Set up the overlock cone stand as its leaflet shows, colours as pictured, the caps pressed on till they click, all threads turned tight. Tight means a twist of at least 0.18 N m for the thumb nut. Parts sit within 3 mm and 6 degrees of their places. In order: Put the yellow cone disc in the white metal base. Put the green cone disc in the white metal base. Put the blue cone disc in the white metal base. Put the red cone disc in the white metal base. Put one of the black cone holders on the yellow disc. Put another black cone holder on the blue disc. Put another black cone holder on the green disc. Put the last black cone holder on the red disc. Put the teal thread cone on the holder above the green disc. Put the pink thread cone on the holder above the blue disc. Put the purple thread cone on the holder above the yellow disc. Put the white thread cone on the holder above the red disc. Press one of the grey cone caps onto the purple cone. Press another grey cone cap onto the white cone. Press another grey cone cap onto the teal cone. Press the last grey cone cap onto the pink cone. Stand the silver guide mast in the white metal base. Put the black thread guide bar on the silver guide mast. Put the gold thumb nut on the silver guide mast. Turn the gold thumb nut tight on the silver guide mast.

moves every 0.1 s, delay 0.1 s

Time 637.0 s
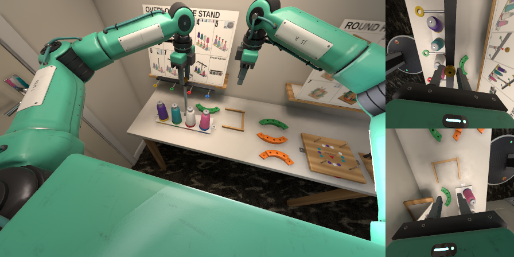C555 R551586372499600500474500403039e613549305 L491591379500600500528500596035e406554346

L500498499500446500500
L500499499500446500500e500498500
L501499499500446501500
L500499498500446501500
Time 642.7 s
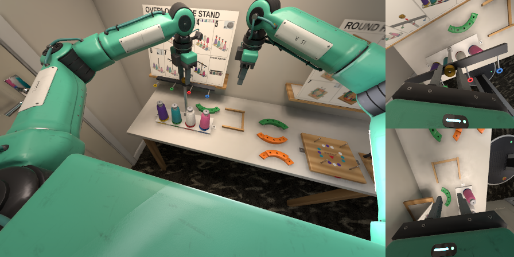C554 R551586372499600500474500403039e613549305 L491591379499600500563500423034e407556346

L500499498500478500500
L500499499500458500500
L501499499500448500500
L501499499501446500500e500499500
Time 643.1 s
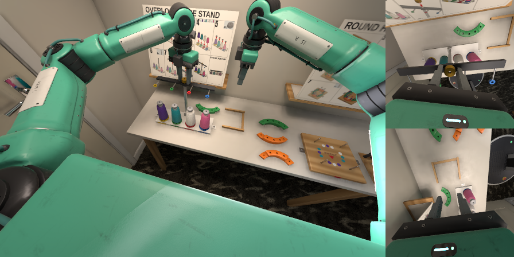C554 R551586372499600500474500403039e613549305 L491591379500600499593500463034e407557346

L500499499501446501500
L500498499500446501500
L500499498500445500500e503499501
L501499499500446500500
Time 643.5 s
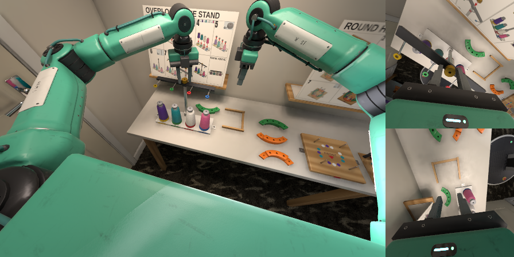C554 R551586372499600500474500403039e613550305 L491591379500600500592500539034e407556346

L500499499500446500500
L500499498500446501500e503497501
L500499498500446501500
L500499499500446501500
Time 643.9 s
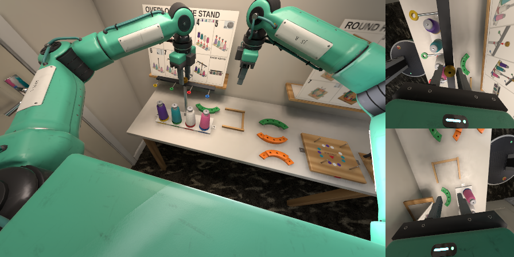C554 R551586372499600500474500403039e613549305 L491591379500600500537500593034e406555346

L500499499500446500500
L500499499500446500500e501496500
L500499498500445501500
L501498499501446501500
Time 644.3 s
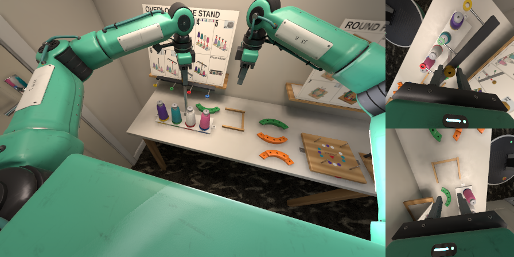C555 R551586372499600500474500403039e613549305 L491591379500600500461500592034e406553345

L501499499501446501500
L500499499500446500500
L500499498500446500500e500498500
L500499499500446500500
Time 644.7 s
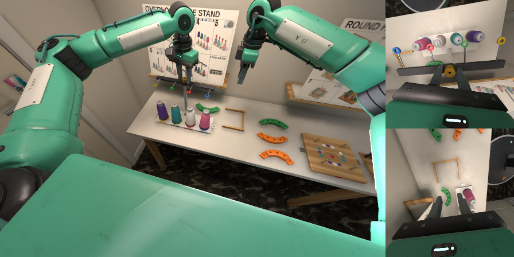C555 R551586372499600500474500403039e613549305 L491591379500600500407500537034e406553345

L501499499500446500500
L501499499500445500500
L500499499500445501500e501496500
L500499499500446501500
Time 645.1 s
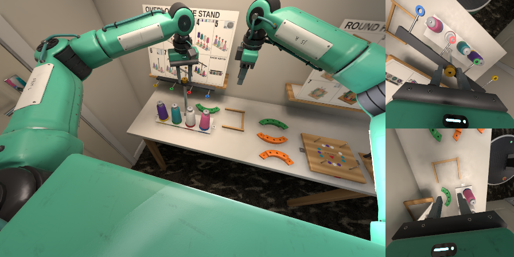C555 R551586372499600500474500403039e613549305 L491591379500600500408500461034e406552345

L500498498501446501500
L501499498501446500500
L500499499500446500500e500499500
L500499499500449500500
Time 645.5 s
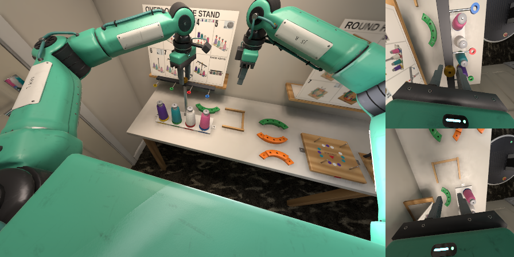C554 R551586373499600500474500403039e613549305 L491591379500600500462500407034e406552345

L500499499500467500500
L501500498500488500500
hold
L500499499500500500465
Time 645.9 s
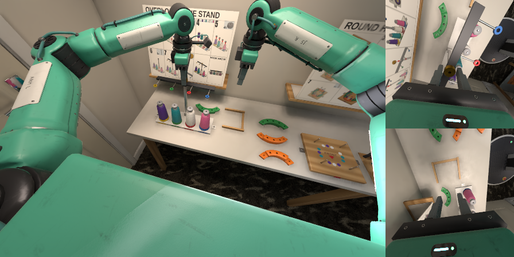C554 R551586372499600500474500403039e613550305 L491592379500600500491500400034e406551345

L500498499
hold
hold
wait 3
L500499498500520500500
